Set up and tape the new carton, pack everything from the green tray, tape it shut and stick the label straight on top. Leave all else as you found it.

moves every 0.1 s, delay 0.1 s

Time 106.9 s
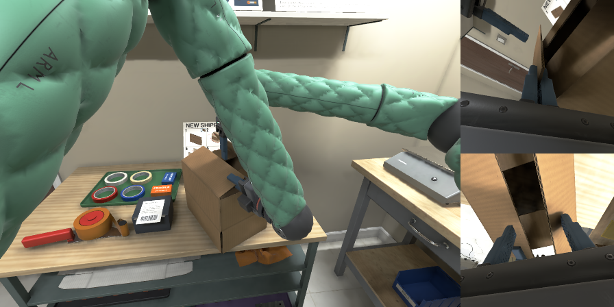C526 R502576401501600500584499554071e616533348 L499584381440503580529594519003e474470325

R476512520
R477510522
R478509523
R479508524
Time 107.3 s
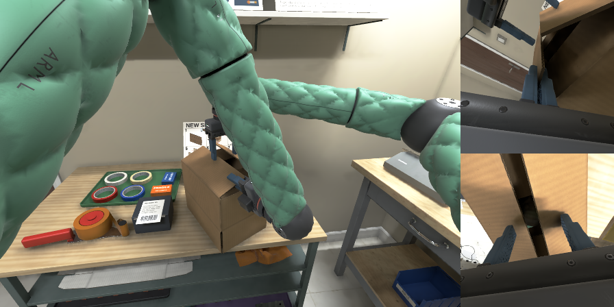C526 R494581410501600499585499553070e606535353 L499584382439503579529594519003e474470325

R479507525
R480505524e472508510 L501498498500502501511
R487503516e482505506 L501497498
L501495497
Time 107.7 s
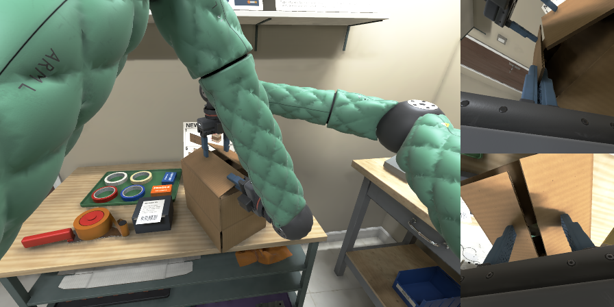C526 R487582419501600499584500554070e596537356 L499584382439503580529594519006e474470325

hold
hold
L499499499
hold
hold
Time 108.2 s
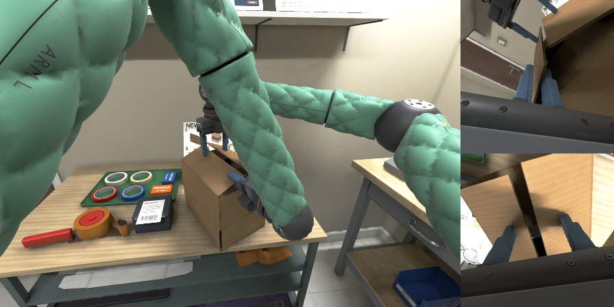C526 R486582420500600500584500554070e595536357 L500583381441502581529594518014e474469324

hold
hold
hold
L498499499
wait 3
L508498487
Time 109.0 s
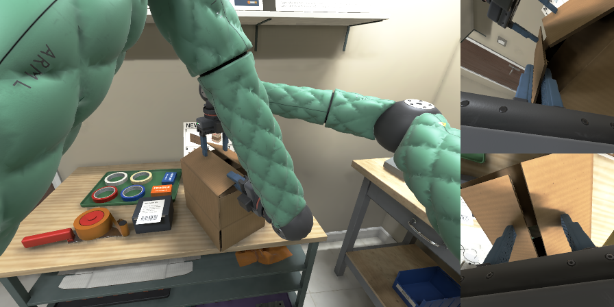C526 R486582420500600500584500554070e595536357 L499583381441502581529594518014e474469324

L517498475
L522498469
R499503499 L516497470501499497532
R498506499 L488492472502495486500
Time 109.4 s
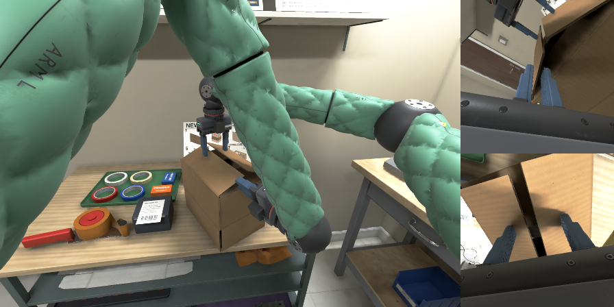C526 R486582421500600500584500554070e595536357 L506583372441503581529594518014e479470323

R498509499 L458488475503491475500
R497512499 L440488480503488469500e416484508
R497513499 L437492483504487467500e409488505
R498512499 L440499489504487471500e414497505
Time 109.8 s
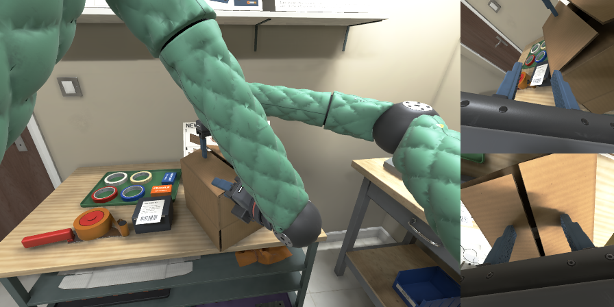C526 R486585421500600500584500554070e594537357 L490579362435522573557578527046e458464324

R500512500 L440505495504486474500e416505505
R500513500 L441512501504485477500
R500513500 L440516505504484478500
R500510499 L441519507503485479500
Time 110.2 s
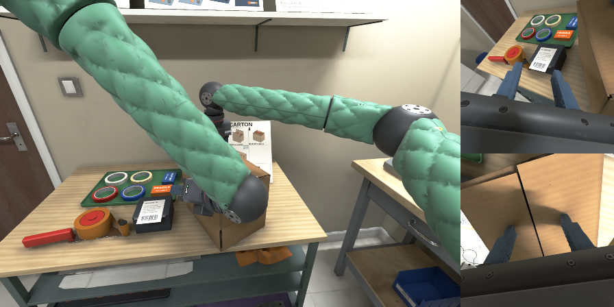C526 R486588421500600500584500554069e595539358 L466582361434542562574551545046e423463324

R500506499 L440520508503484478500
L441521508504482479500e421528490
L442522508504479481500
L445522509503478483500
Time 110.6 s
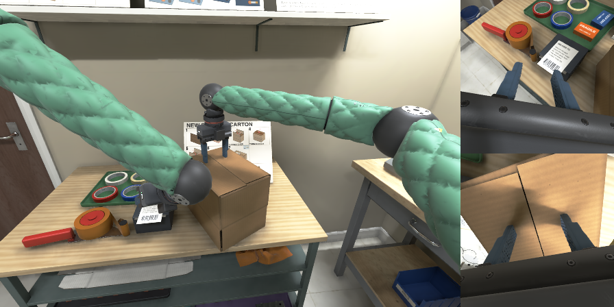C526 R486589420500600500584500554069e596540357 L442591365436560548572525565046e388473321

L444524510503477482500
L446524510503477483500e437538480
L446524509503477483500e443538477
L447523510503477484500
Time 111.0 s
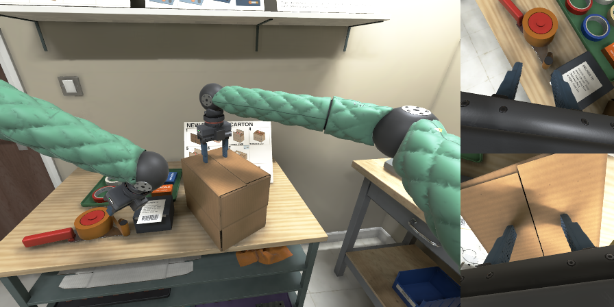C526 R487589420500600500584500554069e596540357 L418602370440575529550506587046e359487312

L447523510502476487500
L447523509500475489500e459544481
L447523510500474490500e462548482
L449523509500475491500e461560482
